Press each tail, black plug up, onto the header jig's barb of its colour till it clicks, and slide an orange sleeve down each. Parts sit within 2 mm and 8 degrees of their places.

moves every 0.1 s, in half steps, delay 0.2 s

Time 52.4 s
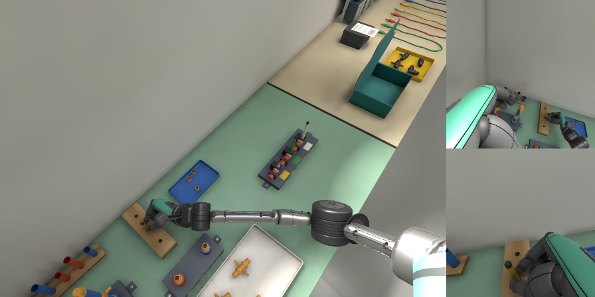C555 R432693312438570465451501587000t515535625i516555626m506544573r490540565l479539559e560662304 L444584231532568566595477478096t515512623i521394624m504394625r487393622l472396602e484619164

Rm500500497r500500497l501500497
Rt501511497i501488496m500500497r500500497
Rm500500497r500500497l500500498
Rm500500497r500500497l500500498
hold
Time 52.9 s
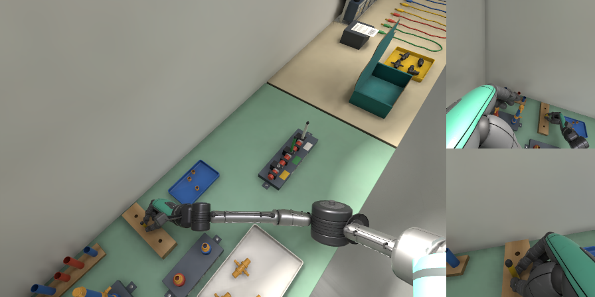C555 R432693312438570465451501587000t515536624i516555626m506544568r490540560l479539555e560662304 L444584231532568566595477478096t515512623i521394624m504394625r487393622l472396602e484619164

R500490500t502511497m500500497r500501498l500501498
R500470500
R503450503
R509438505m500501498r500501499l500501499
R527442512500506500500e521490528
R555454522500514500500
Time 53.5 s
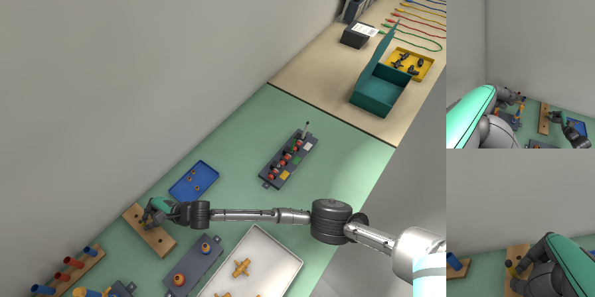C555 R432687312438570465452500587000t515536625i516555626m507544564r490541558l479540552e560660306 L444584231532568566595477478096t515512623i521394624m504394625r487393622l472396602e484619164

R581474533500522500500r499501499l500501499
R596484540500526500500
R601492544500528500500
R604494544500528500500
R604494544500528500500e585496526
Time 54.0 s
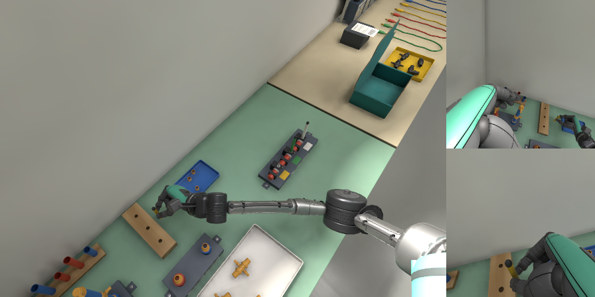C555 R449678319433570475466500594000t515536625i516555626m507545563r490542556l478542551e576662313 L444584231532568566595477477096t515512623i521394624m504394625r487393622l472396602e484619164

R604494544501526498500
R601494544501526498500
R601494544500528500500
R602494542500528500500
R602494542500528500500e581468517
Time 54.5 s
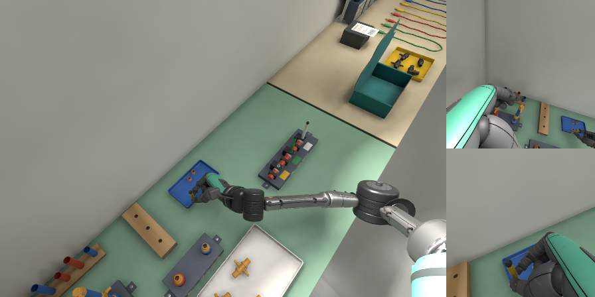C555 R475677331429570492489500599000t515536625i516555626m507545563r490542556l478542551e597660319 L444584231532568566595477477096t515512623i521394624m504394625r487393622l472396602e484619164

R601494544500528500500e578460515
R601494544500528500500
R601494544501528498500
R601496544501528498500
R603494545500528500500
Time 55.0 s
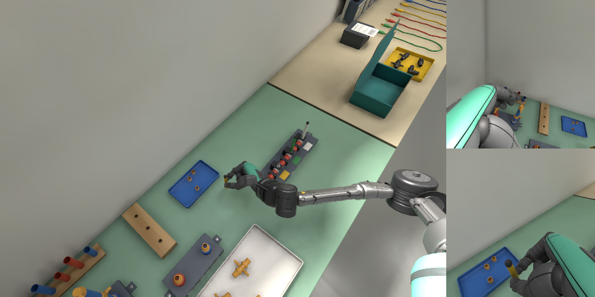C555 R500675342429570509513500599000t515536625i516555626m507545563r490542556l478542551e617651321 L444584231532568566595477477096t515512623i521394624m504394625r487393622l472396602e484619164

R603496545500528500500
R604496546500530500500e566508454
R603496545501530498500e560510451
R597500546501528498500e552510452
R589508547498528499500e541514453
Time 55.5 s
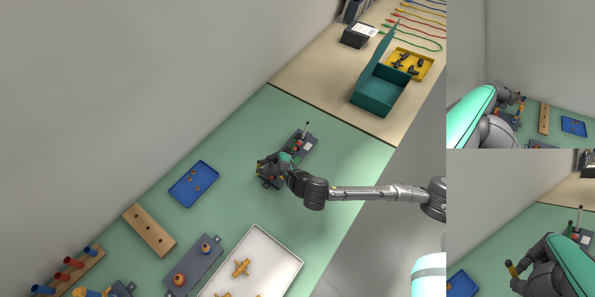C555 R525674353433569525536500593000t515536625i516555626m507545563r490542556l478542551e634652311 L444584231532568566595477477096t515512623i521394624m504394625r487393622l472396602e484619164

R564516542500522500500e524510468
R527526530e507504488
R500528518
R494514508500502500500
hold
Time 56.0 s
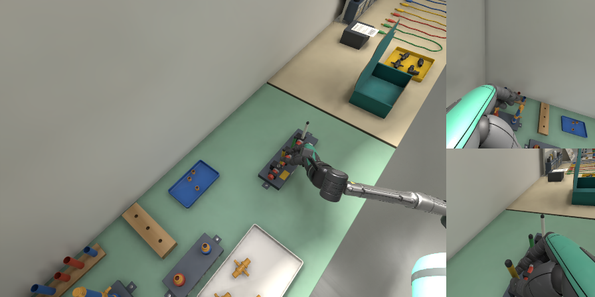C555 R541677363438570536550500586000t515536625i516555626m507545563r490542556l478542551e639653305 L444584231532568566595478478096t515512623i521394624m504394625r487393622l472396602e484619164

hold
hold
hold
R502504504497500503500
R502506507495500506500
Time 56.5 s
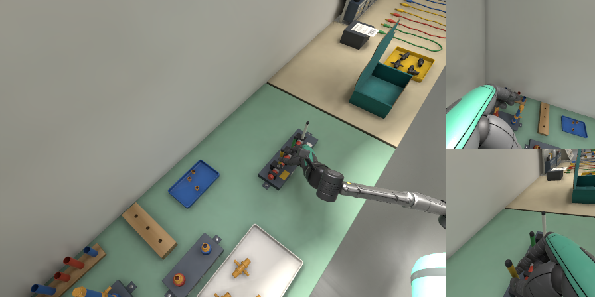C555 R540678363438570536551500586000t515536625i516555626m507545563r490542556l478542551e639654305 L444584231532568566595477478096t515512623i521394624m504394625r487393622l472396602e484619164

R502508504
R502506501
R500506500
R500506500
R500506500
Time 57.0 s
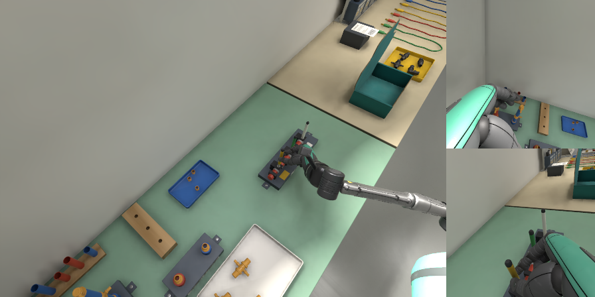C555 R540680364436569535551504586000t515536625i516555626m507545563r490542556l478542551e639655304 L444584231532568566595477478096t515512623i521394624m504394625r487393622l472396602e484619164

R500506500
R500508500
R500510500
hold
hold
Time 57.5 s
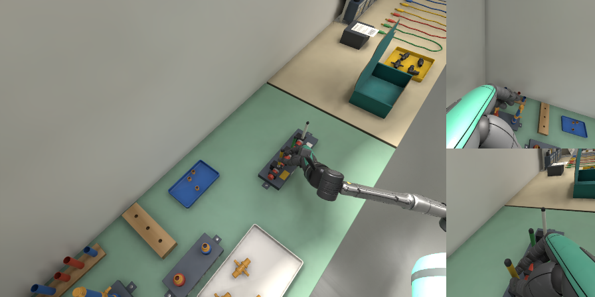C555 R540681364436568535551503586000t516536625i516555626m507545563r490542556l478542551e639655303 L444584231532568566595478478096t515512623i521394624m504394625r487393622l472396602e484619164

R500502500
R500498500
R500496500500500500500
R498496499
hold
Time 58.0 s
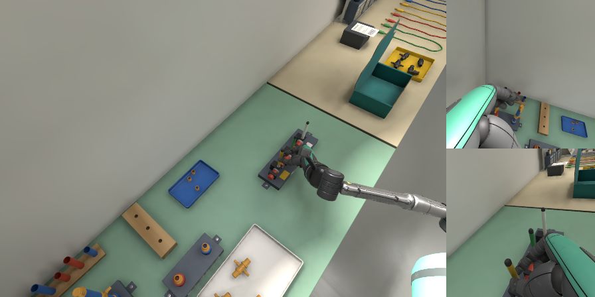C555 R540680364436569535551503586000t515536625i516555626m507545563r490542556l478542551e639655303 L444584231532568566595477478096t515512623i521394624m504394625r487393622l472396602e484619164

R500500497
hold
R500506500
R500506500
R500508500e502496504
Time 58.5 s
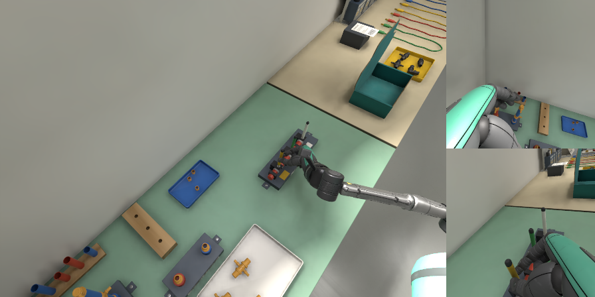C555 R540681364436568535551503586000t515536625i516555626m507545563r490542556l478542551e639655303 L444584231532568566595477478096t515512623i521394624m504394625r487393622l472396602e484619164

R500506500
R500506500
hold
hold
hold
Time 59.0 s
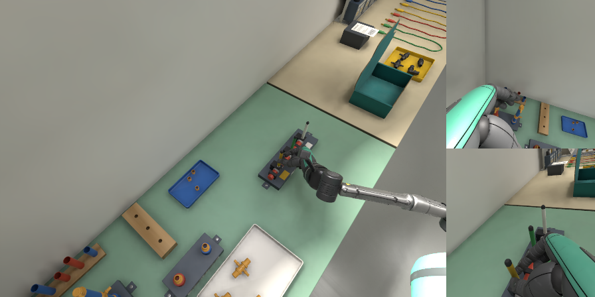C555 R540682364436568535551503586000t515536625i516555626m507545563r490542556l478542551e640655303 L444584231532568566595477478096t515512623i521394624m504394625r487393622l472396602e484619164

R500502500
R500504500
R500504500
R500502500
hold
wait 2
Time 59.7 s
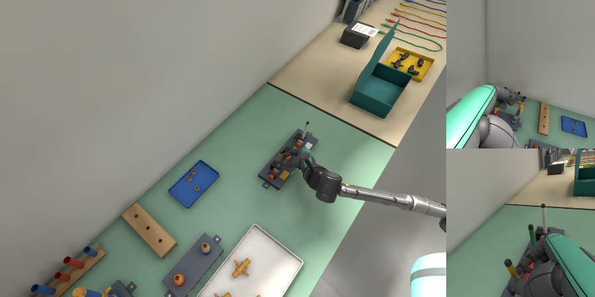C555 R540683364436568535551503586000t515536625i516555626m507545563r490542556l478542551e639655303 L444584231532568566595477478096t515512623i521394624m504394625r487393622l472396602e484619164

Rt500506498i501494498
R500500500t500501500i500499500
Rt500499500i500501500
Rt500498500i500501500
Rt500498500i500502500
Rt500497500i499503500
Rt500495499i499507499m500498503r500500503l500499503
Rt500497499i499505499m500497505r500499504
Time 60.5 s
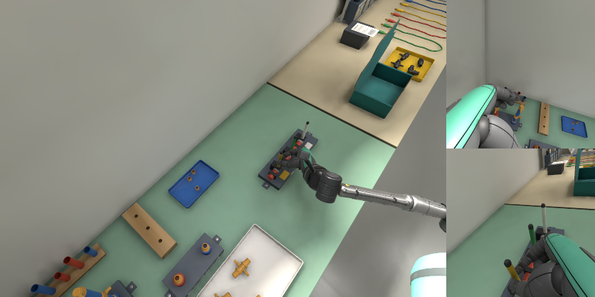C555 R540683364436568535551503586003t515533625i516558626m507545563r490542556l478542551e639655303 L444584231532568566595477478096t515512623i521394624m504394625r487393622l472396602e484619164

Rt500499500m500499507r501497504l501498506
Ri500501500r500499505l500500503
Rr500500504l500500503
R501500498t500501500m500500502r500501503
Rm500500502r500500502l501500502
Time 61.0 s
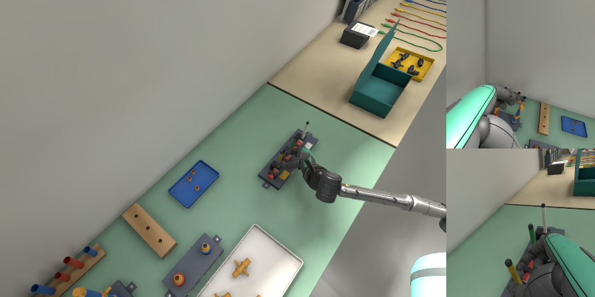C555 R540683364436568535551503586008t515530624i515563625m507543570r490540562l478540556e639655303 L444584231532568566595477478096t515512623i521394624m504394625r487393622l472396602e484619164

R500502500m500500502r500500502
R500496500m500500502
R500490500l500499501
R498476499500500497500m499501502
R496464499499500494500
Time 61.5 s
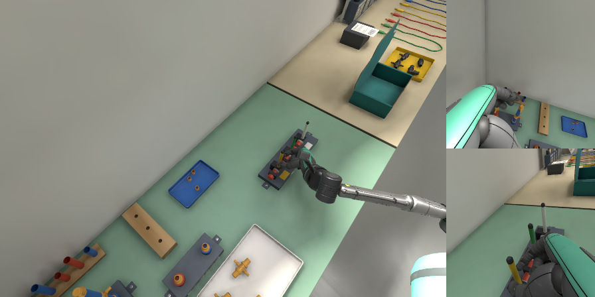C555 R540683364436568535551503586007t515530624i515563625m507543573r490541566l479540558e639655303 L444584231532568566595477478096t515512623i521394624m504394625r487393622l472396602e484619164

R492454501498500490500e484484529
R490452502496500489500e479480535
R483458505496500489500e471478541
R474472507496500489500e463478545
R466484511498500490500e459476547
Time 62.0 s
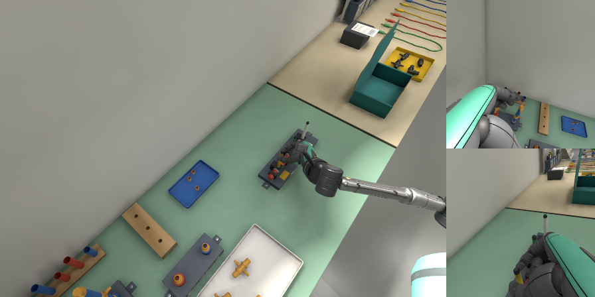C555 R539674364441573534551502586008t515530624i515563625m506544575r490541566l478539559e635652310 L444584231532568566595478478096t515512623i521394624m504394625r487393622l472396602e484619164

R463494511
R468506510500500497500
R479512506
R492520504
R499524502
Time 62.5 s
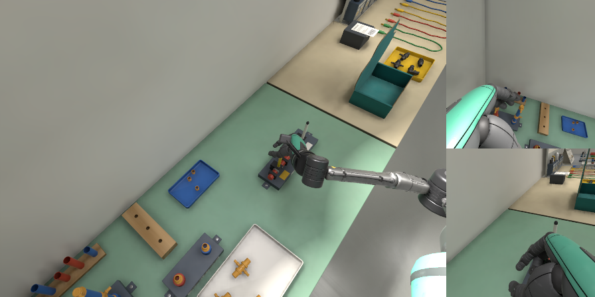C555 R531672366445577533551500586008t515530624i515563625m506544575r490541566l478539559e627648318 L444584231532568566595477478096t515512623i521394624m504394625r487393622l472396602e484619164

R500524500
R500524500
R500532500e500500500
R500540500m500500501r500499502
R500544503
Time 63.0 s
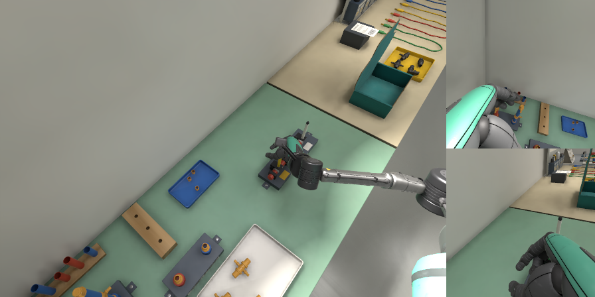C555 R530675367445576533551499586008t515530624i515563625m506543573r490541564l478539559e627648318 L444584230532568566595478478096t515512623i521394624m504394625r487393622l472396602e484619164

R500544503m500500503
R499544502
R498544499496502502500r500500504
Rm500500504
Rm500500505r500500505
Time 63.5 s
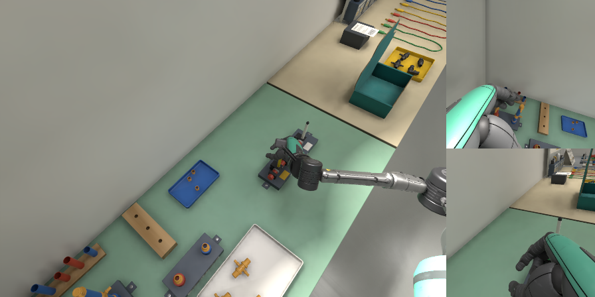C555 R530676367446577534551498586007t515530624i515563625m506543572r490540563l478539559e627647319 L445584230532568567595478477096t515512623i521394624m504394625r487393622l472396602e484619164

hold
R499540502m500500505r500499505
R497524500m500500505r500499506
R497500500m500500505
R496466502e499496502
R490434500e493484512
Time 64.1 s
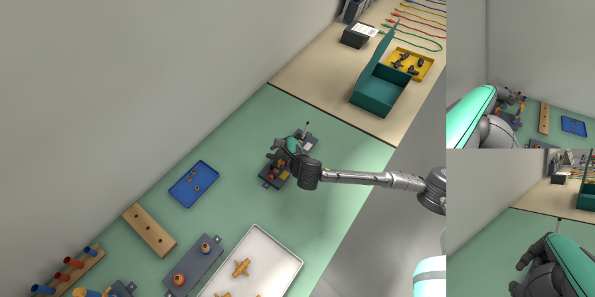C555 R530676366447578533551499586008t515530624i515563625m506543575r490539567l478539559e627647319 L445584230532568567595478478096t515512623i521394624m504394625r487393622l472396602e484619164

R463440482502498504500r500501499
R433476466500496500500m500500498r500501497
R417516463500494497500
R416534467m500500498r500500498e423504522
R414548466497494497500m500500498
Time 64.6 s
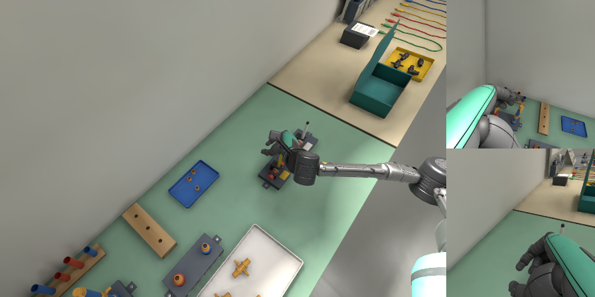C555 R521667363446578531550500587008t515530624i515563625m506543576r490540568l478539559e617640327 L445584230532568566595478478096t515512623i521394624m504394625r487393622l472396602e484619164

R408550461497492497500
R408548458497492497500
R406548457497494497500
R406548457498494499500
R405550458500492497500
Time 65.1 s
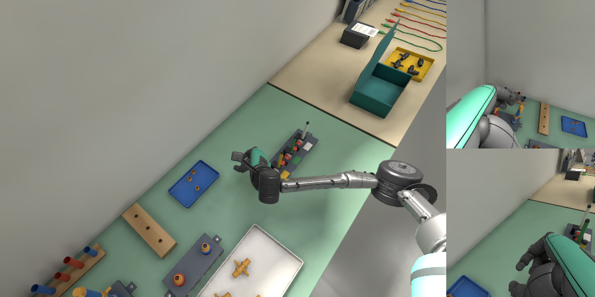C555 R499678353446580527545500589008t515530624i515563625m506544574r490540567l478539559e595654323 L444584231532568566595478478096t515512623i521394624m504394625r487393622l472396602e484619164

R411552463500492497500
R422554469497494497500
R446550481
R469542493e474506484
R489526501
